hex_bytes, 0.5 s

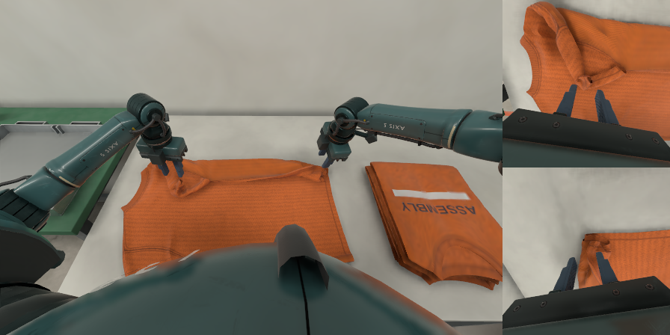R 239 501 458, -1 98 20, 9 20 -98, 37. L -231 479 386, 0 100 -3, 99 0 -13, 35. Base. Head 10 50. Camera 1379, 0 77 64, 100 0 0

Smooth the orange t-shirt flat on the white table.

85A83D98C5C17E9896B7E83A7CE9DE7DA7076EF8A7800800800800800
